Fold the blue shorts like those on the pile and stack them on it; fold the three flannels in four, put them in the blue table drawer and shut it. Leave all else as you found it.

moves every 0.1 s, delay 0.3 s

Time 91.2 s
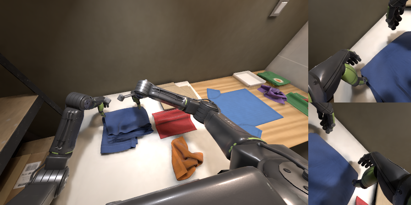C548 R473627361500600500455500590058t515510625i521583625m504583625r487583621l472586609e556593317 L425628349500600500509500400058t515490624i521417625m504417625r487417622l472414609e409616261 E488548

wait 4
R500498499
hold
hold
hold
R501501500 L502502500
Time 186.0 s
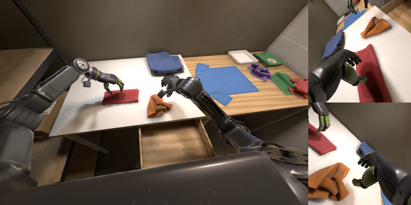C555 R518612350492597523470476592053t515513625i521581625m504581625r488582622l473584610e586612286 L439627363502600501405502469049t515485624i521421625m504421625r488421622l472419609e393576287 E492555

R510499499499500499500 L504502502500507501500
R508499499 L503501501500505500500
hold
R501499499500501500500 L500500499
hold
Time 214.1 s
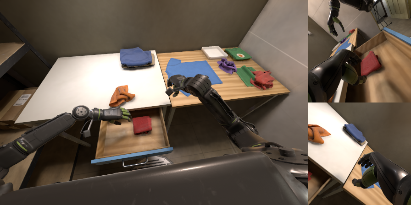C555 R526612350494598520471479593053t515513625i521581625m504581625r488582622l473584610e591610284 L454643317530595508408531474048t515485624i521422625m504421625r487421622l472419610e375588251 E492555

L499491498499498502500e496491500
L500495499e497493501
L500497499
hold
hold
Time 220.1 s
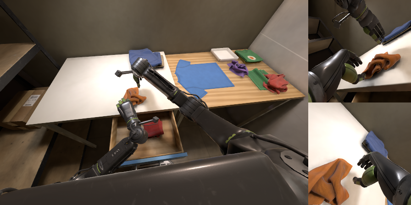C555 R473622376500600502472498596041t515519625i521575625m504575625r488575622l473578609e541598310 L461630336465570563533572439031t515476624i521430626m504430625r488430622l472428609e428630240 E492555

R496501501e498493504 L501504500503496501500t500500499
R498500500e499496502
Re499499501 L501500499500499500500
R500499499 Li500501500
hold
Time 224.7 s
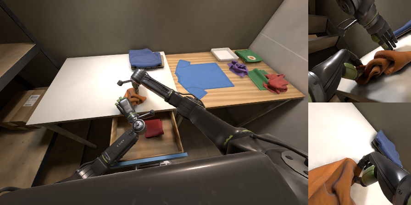C555 R468641380500600502464498593034t515522625i521571625m504571625r488572622l473574609e538597309 L453636346456564562537576447000t516457622i521443625m504444624r488445622l472443610e431629247 E492555

Lt503478489m501505498l500501500
Li500514494
Rt501501500
Ll500501500
Rt501502500r500496500l500496500
Rt501506499i500497500m500499500r500494500l500494500
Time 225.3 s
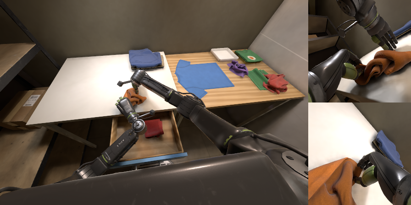C555 R467641380500600502464498593034t514522625i521571625m504571625r488572622l473574609e538596310 L453636347456564563537576447000t516457622i521443625m505445624r488447622l472445610e431629247 E492555

Rt501511498i500495499m500497499
Rt501513497i500494498r500497500l500497500
Rt501511497i500494498m500496499r500498500l500498500
Rt501509498i500495499m500496500r500498500l499498500
Rt501508498i500495500m500497500
Rt501512496i500493498m500496499r500498500l500498500
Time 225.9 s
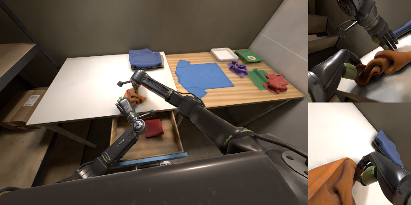C555 R467642380500600502464498593019t515533622i521566624m504569624r488566622l473568609e538596310 L453636347456564562537576447000t516457622i521443625m505445624r488447622l472445610e431629247 E492555

Rt501511496i500492498m500495499r500497500l500497500
Rt501508498r500497500l500497500
Rt501508497i499492498m500496499r500497500l500497500
Rt501509497i499491498r500497500l500497500
Rt501511495i499490497m500496499
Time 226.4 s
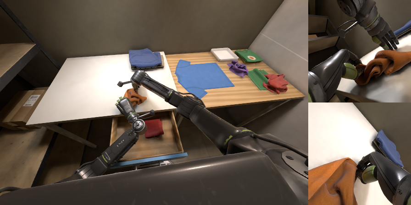C555 R467642380500600502464498593002t516544620i521560623m504562623r488562622l472564609e538597310 L453636347456564563537576447000t516457622i521443625m505445624r488447622l472445610e431629247 E492555

Rt502512495i500489497m500496499r500498500l500498500
Rt502514494i500488496m500495499l500498500
Rt502515493i500487496m500495499r500498500
Rt502516493m500494499l500498500
Rt502517492i499486495r500498500
Rm501494498l500498500
Rt502518492i499485495m501494498r500498500l500498500
hold
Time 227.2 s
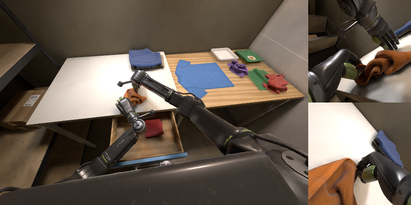C555 R467642380499600502464498593000t516544621i522559625m504559624r488557622l473559609e538596310 L453636347456564563537576447000t516457622i521443625m505445624r488447622l472445610e431629247 E492555

R501501499m500493498l500499500
Rt502519491i498484494r500499500l500499500
Rm500492497r500498500l500499500
Rt502520491l500499500
Ri499484494l500499500
Rl500499500
Rt502521490i499483494m501492497r500499500l500499500
Rl500499500
Ri499483493 L500498499
R502500499i499483493m500491496l500499500 L499497499500501500500
R503498499500501500500 L498497499500503499500
R503496499m501491496 L497496499499504498500
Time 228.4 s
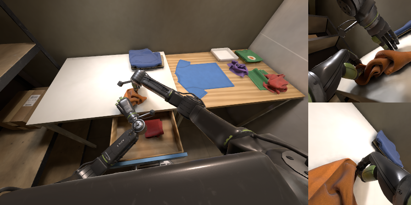C555 R467641380499600502464498593000t516544622i521558626m504558625r488552622l473554609e538596310 L453636347456564563537576447000t516457622i521443625m505445624r488447622l472445610e431629247 E492555

R503494498501500501500t502522489i499482493r500499500 L496495499499504498500
R504492499501500501500 L496495500499504498500
R504490499501501500500 L496494500499504498500
R504489499501501500500l500499500 L495493500499505497500
R504490499502500501500 L494493501499506497500
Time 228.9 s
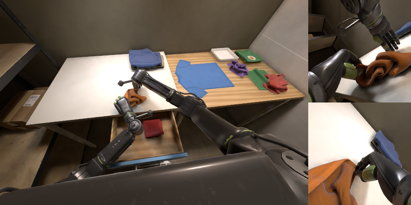C555 R469640380499600503464497593000t517545622i523558626m504556625r488551622l473554609e540597310 L452635346461566564536575444000t516457622i521443625m505445624r488447622l472445610e428629245 E492555

R505489499 L494492502498506497500
R505488499501501500500 L495491502498507496500e481494501
R506487499501501500500 L495490502499507496500
R507487499502501501500 L495489502499507496500
R507486499502501501500 L496489503498508496500
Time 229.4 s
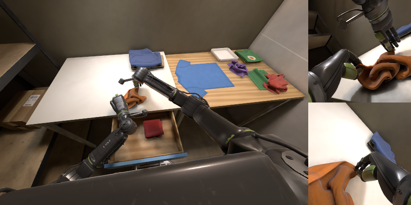C555 R471634380498600505465494594000t518546622i524558626m504556625r488551622l473553609e543597311 L449631348472570565534571438000t516457622i521443625m505445624r488447622l472445610e421627244 E492555

R507486499502501501500 L497488504498509496500
R508484500502501501500 L497487506497509494500
R510484499 L497486507496509492500
R510483499502501500500 L497485508496510491500
R511483499502501501500 L497484509496510492500
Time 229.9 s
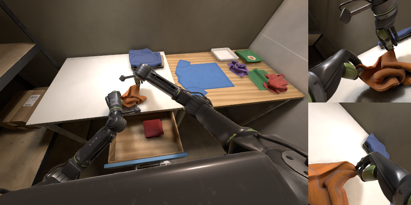C555 R475627380497600509468490594000t518546622i524558626m504556625r488551622l473553609e548597311 L447625350490575565530565430000t516457622i521443625m505445624r488447622l472445610e409622245 E492555

R512482499502501501500 L497483510495510492500
R512482499502501500500 L497483511495511491500e475477514
R512481499502501501500 L497482512496511491500
R512481499502500501500 L497482512495511491500
R513482500502501501500e511493504 L497482511495511490500i499514495
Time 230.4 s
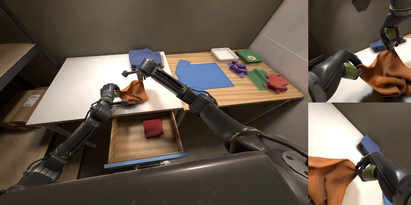C555 R480619380496599512469487594000t518546622i524558626m504556625r488551622l473553609e552596312 L446618355512580559525555420000t516457622i521443625m505445624r488447622l472445610e400616250 E492555

R512481500502501501500 L497481511496510491500
R511481500 L498481510496508492500
R510481500501500500500 L500482509496506493500t503477489r500501500
R510482500502501500500 L501483509497505493500i500514494m500505498
R510482500502501501500 L502482509498504494500
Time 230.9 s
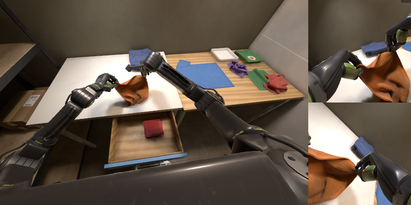C555 R486609380495599516471483594000t518546622i524558626m504556625r488551622l473553609e558593313 L445609361537580547517544412000t516457622i520443625m505445623r488447622l472445610e388603257 E492555

R510482500 L502482509498503495500i499515494l500501500
R510482500501501500500 L503483508498502495500
R509483501502501500500 L505483508498502495500
R509483501 L505483508498503495500m500505498
R509484500501500501500 L505484508498503495500
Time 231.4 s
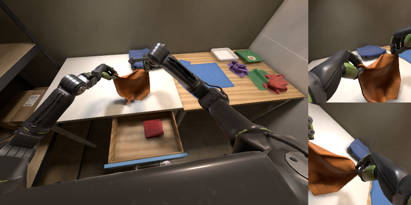C555 R491598380494598519472480594000t517546622i524558626m504556625r488551622l473553609e562590315 L446599367550577539515537408000t516456622i521443625m505445624r488448622l472446610e385594264 E492555

R507485500502500501500 L505485507498502495500
R507485501 L505485507498502496500
R507485501501501500500 L505486506499502496500
R507486500501501500500 L506487506499502496500
R506488499 L505487505499502497500
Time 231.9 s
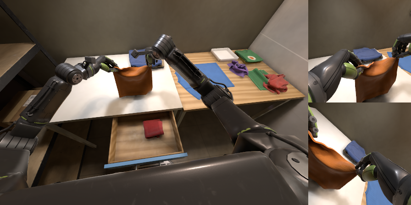C555 R495591381494597522473477594000t517546622i524558626m504556625r488551622l473553609e564587316 L448591371558574534514532406000t516456622i521443625m504446624r488448622l472446610e386591270 E492555

R505488500501500501500 L505488504499502497500
R505489500 L505489504499501497500
R505490500501501500500 L505490504499501497500
R505491500501501500500 L504490504499501498500
R504492500 L504491503499501498500m500505498
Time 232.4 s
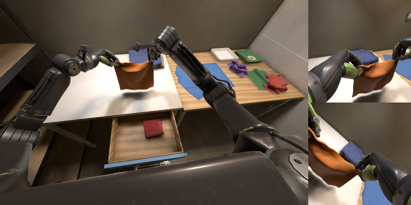C555 R498584382493597524474476593000t517546622i524558626m504556625r488551622l473553609e565584317 L451585374565570530513528405000t516456622i521443625m504446624r488448622l472446610e388588275 E492555

R503493500501500500500 L504493502499501498500
hold
L501497499r500501500
hold
hold
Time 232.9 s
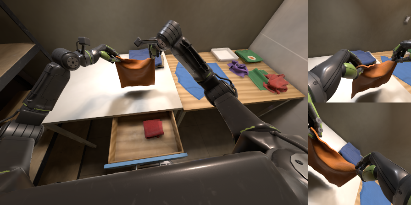C555 R499581382493597525475474593000t517546622i524558626m504556625r488551622l473553609e566583318 L453581377568568527512526404000t516456622i521443625m504446624r488448622l472446610e390587278 E492555

hold
hold
hold
hold
hold
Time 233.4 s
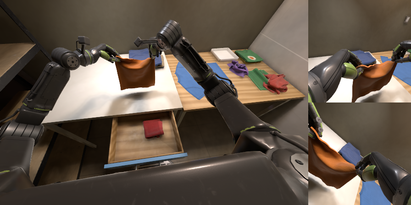C555 R499581382493597525475474593000t517546622i524558626m504556625r488551622l473553609e566583318 L453580376568568527512526404000t516456622i521443625m504446624r488449622l472446610e390587278 E492555

hold
hold
hold
hold
hold
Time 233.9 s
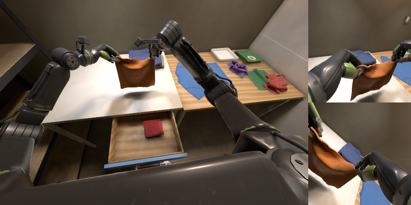C555 R499581382493597525475474593000t517546622i524558626m504556625r488551622l473553609e566583318 L453580376568568527512526404000t516456622i521443625m504446624r488449622l472446610e390587278 E492555

hold
hold
hold
hold
hold
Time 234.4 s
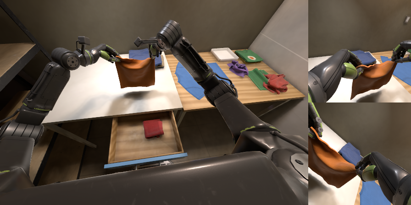C555 R499581382493597525475474593000t517546622i524558626m504556625r488551622l473553609e566583318 L453580376568568527512526404000t516456622i521443625m504446624r488449622l472446610e390587278 E492555

hold
hold
hold
hold
hold
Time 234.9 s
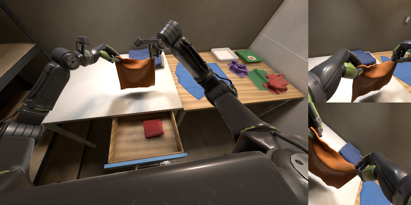C555 R499581382493597525475474593000t517546622i524558626m504556625r488551622l473553609e566583318 L453580376568568527512526404000t516456622i521443625m504446624r488449622l472446610e390587278 E492555

hold
hold
hold
hold
hold
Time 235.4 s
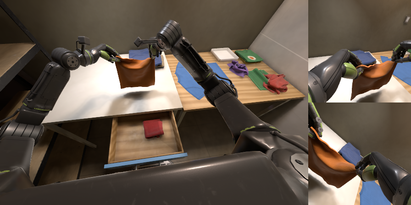C555 R499581382493597525475474593000t517546622i524558626m504556625r488551622l473553609e566583318 L453580376568568527512526404000t516456622i521443625m504446624r488449622l472446610e390587278 E492555

hold
hold
hold
hold
hold
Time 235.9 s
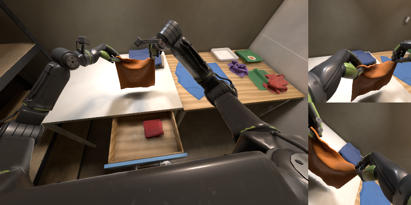C555 R499581382493597525475474593000t517546622i524558626m504556625r488551622l473553609e566583318 L453580376568568527512526404000t516456622i521443625m504446624r488449622l472446610e390587278 E492555

R501499498
R502500495 L501499495
R503501491499500500500 L501499491499500500500
R503501489 L501499488e494497495
R503502488499501500500 L501499487499500500500
R502503486498501500500 L501499487
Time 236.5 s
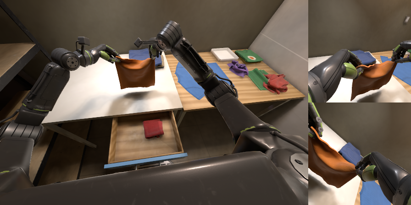C555 R500581381494597525475474593000t517546622i524558626m504556625r488551622l473553609e566583317 L453581375568568527512526404000t516456622i521443625m504446624r488449622l472446610e390587278 E492555

R502503486 L501500486498500500500
R503503486498500499500e505501499 L501500485t503477489
R504504485 L501501485498500500500
R503505485498500500500 L502501485498501500500i499516494
R503505486497501500500 L501501486498501500500
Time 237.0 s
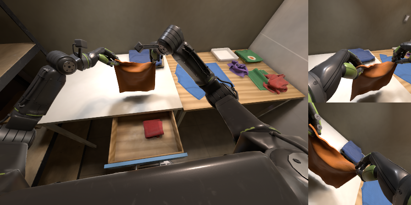C555 R501583374494597522476477594000t517546622i524558626m504556625r488551622l473553609e568585316 L453581368568569525512523403000t516456622i521443625m504446624r488449622l472446610e386586273 E492555

R503506487 L501502486498500499500t503476488m501506498
R503506488498501499500 L501503487497500499500l500501500
R503507489497501499500 L501503489497500500500
R502507490497500499500 L501504491498500500500
R502508492498500499500 L501504492498500500500
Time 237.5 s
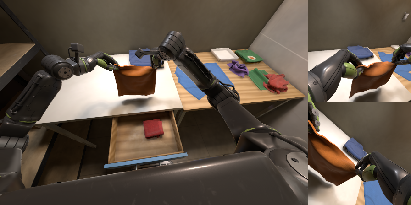C555 R502587367495598518477481595000t517546622i524558626m504556625r488551622l473553609e570588315 L453582360569569522512518402000t516456623i521443625m504446624r488449622l472446610e383586269 E492555

R502508495498501499500 L501504494497500500500
R501508498497501500500 L501505498497500500500
R500509501497500500500 L501507500497500500500
R500510503497500499500 L501509502497500500500
R500510504497500499500 L500510504497500499500
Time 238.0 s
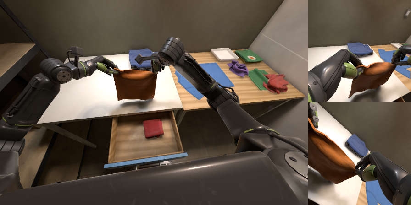C555 R502591363497599513477486596000t517546622i524558626m504556625r488551622l473553609e570590313 L453586357569570519513514402000t516456623i521443625m505446624r488449622l472447610e382587267 E492555

R500510506497500499500 L500511506497500499500
R500511507497500499500 L500512507497500500500
R500512508498500500500 L500511508498500500500
R499512510499500500500 L499512510498500500500
R499513512499500500500 L499513512
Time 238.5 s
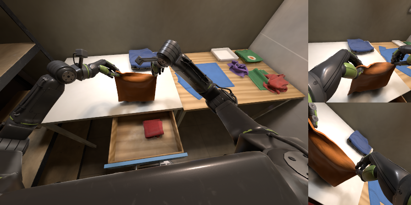C555 R502597366499600508477492597000t517546622i524558626m504556625r488551622l473553609e569591313 L453591360570570515513508401000t516456623i521443625m505446624r488449622l472447610e383588268 E492555

R499513514499500500500 L499513514499500500500
R499513515 L499513515
R499512515500500500500 L499512515499500500500
R499512514499500500500 L499511514
R499511513m500492497 L499511513
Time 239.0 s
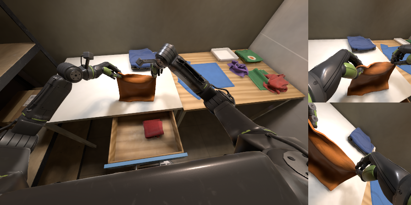C555 R501606374499600505477495597000t517546622i524558626m504556625r488551622l473553609e567592313 L452600367570571512512505401000t516457623i521443625m505446624r488449622l472447610e388591272 E492555

R499510512 L499511511
R499509510500500500500r500499500 L500509510
R499509509 L500508509
R499508509t501521490i496482493l500499500 L500508509
R500508508 L499508508
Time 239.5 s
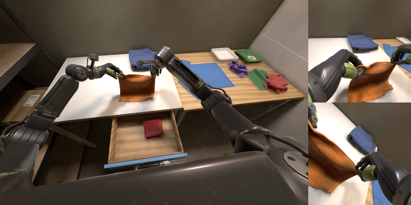C555 R500612381499600503477497597000t517546622i524558626m504554625r488551622l473553609e564592313 L451606375570571512512504401000t516457623i521443625m505446624r488449622l472447610e392592276 E492555

R500507507 L499507507
R500506506t502522489i497481492m501492496r500499500 L500506506
R500505506 L500505506
R500505505 L500504505
R500504505 L500504505499500500500
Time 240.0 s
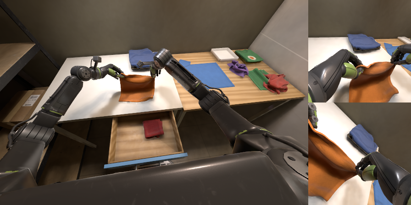C555 R500617386499600503477497597000t517546622i523558626m504555625r488550622l473552609e562593313 L450611379570571512512504401000t516457623i521443625m505446624r488449622l472447610e395593278 E492555

R500504504 L500503504
R500503504 L500503503
R500502503 L500503503
R500501502 L501501502
L501500501
